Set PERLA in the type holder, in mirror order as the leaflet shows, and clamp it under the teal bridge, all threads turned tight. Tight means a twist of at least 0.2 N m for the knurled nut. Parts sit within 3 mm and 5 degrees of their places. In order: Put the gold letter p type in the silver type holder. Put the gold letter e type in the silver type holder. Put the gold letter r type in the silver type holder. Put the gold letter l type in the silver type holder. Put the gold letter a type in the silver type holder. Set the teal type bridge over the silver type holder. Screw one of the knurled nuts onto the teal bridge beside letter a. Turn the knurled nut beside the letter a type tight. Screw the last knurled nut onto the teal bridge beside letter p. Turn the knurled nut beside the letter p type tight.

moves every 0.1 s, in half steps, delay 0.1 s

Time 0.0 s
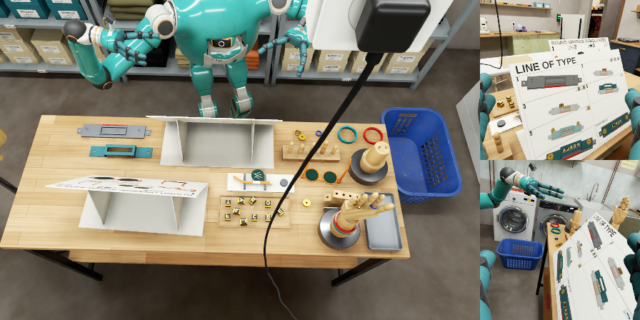C563 R430717463598512484488474404126t500425646i512574647m488574647e367784486 L538724457444509418417500556126t500575645i512426647m488426647e619764539

hold
R499494501e495492506 L500492500
R499480504499500499500e487476518 L500476503e497482500
R499462504e484458524 L499460504497500500500e496468504
R499448504497500500500e484444524 L497446506e495454506
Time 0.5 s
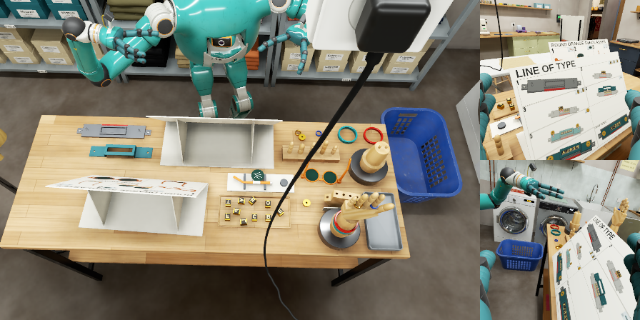C563 R430714464598511484488473404126t500425646i512574647m488574647e366781487 L538720457444508418418500557126t500575645i512426647m488426647e619762538

R499444504e487440521 L499442504499500499500e493448505
R499450504e491446519 L500448503e493450507
R499454501e494452519 L499456501e492456512
R500458500499500499500e495456520 L499460501500500500500e489458515
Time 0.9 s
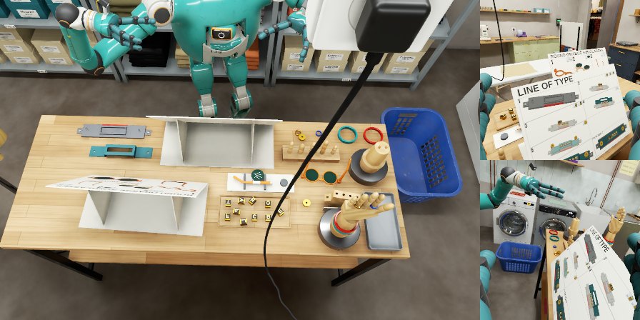C563 R430702465598511484488472405126t500425646i512574647m488574647e363768492 L537707458444507418418502557126t500575645i512426647m488426647e618751540

R500462500e496456523 L500460500e490458518
R501468499501500501500e494458524 L500468497e488462519
R503476494e496462526 L503480494503500500500e486470522
R502494489504502501500e497478524 L504500490504500501500e488486519
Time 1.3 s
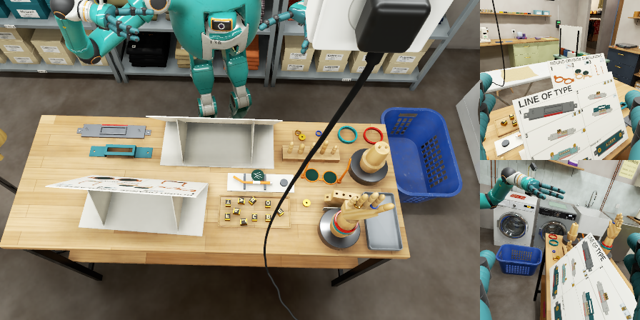C563 R430693465598511485488472405126t500425646i512574647m488574647e362758496 L537699458444507418418502557126t500575645i512426647m488426647e616742543

R501506490e498494514 L502510491
hold
R500498500500500500500 L500498500
hold
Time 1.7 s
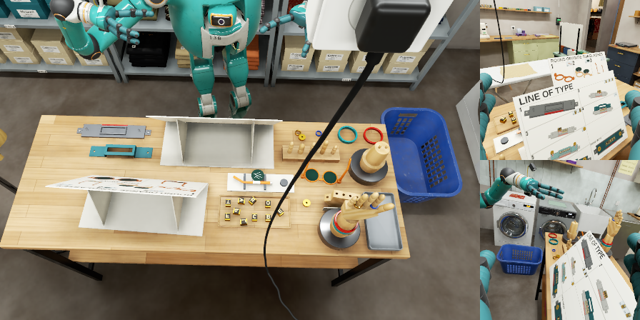C563 R430694463598511484488474404126t500425646i512574647m488574647e362756500 L538701456443509418418500557126t500575645i512426647m488426647e614741546

hold
hold
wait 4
Rt500501500i500499500m500499500
R501498499499504499500t500509500i500491500m500491500 L504498501501498499500
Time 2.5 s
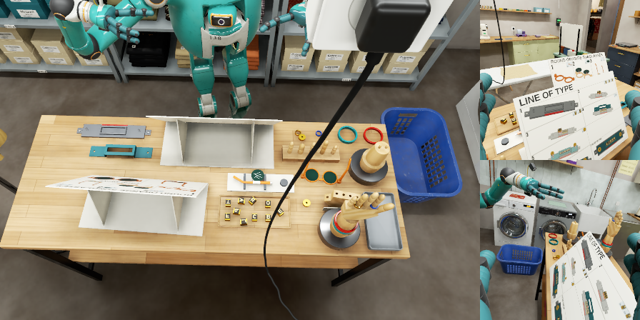C563 R430694463598511484488474404126t500425646i512574647m488574647e361756500 L538700457444508418418500557126t500575645i512426647m488426647e614740546

R503500497496510496500t500512500i500488500m500488500 L509498505504496496500
R504500493488518492500t500511500i500489500m500489500 L516500509507496493500
R505498483482526490500t500508499i500490499m500490499 L525500511509494490500
R503496473475534486500t500506500i500489500m500489500 L535502515513490485500
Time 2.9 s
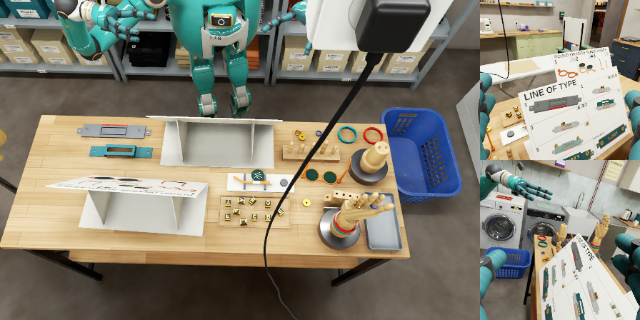C563 R431694461596506474477469408106t500438646i512561647m488561647e362758501 L541701458446514417416501554126t500575645i512426647m488426647e615738547

R499498465466540483500t500506500i500489500m500489500 L542504519514488481500
R497498455458544484500t500506500i500488500m500488500 L551506521517486478500
R497500446451546486500t500507500i500489500m500489500 L555508522520484478500
R502504443447546487500t500508500i500489500m500489500 L555512522520484478500
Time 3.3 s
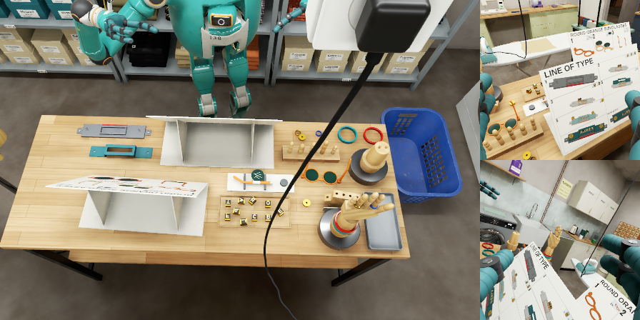C563 R430693452583484447447451431085t500445646i512547647m488547647e367770505 L551702462458531415412508546126t500575645i512426647m488426647e618728555

R508508446441544491500t500508500i500488500m500488500 L554516521520484478500
R516514458439540494500t500509500i500488500m500488500 L554518521520482478500
R522518472440536498500t500509500i500488500m500488500e603574520 L552520523520482478500
R526516489446528500500t500509500i500488500m500488500e572552527 L546520520517484481500
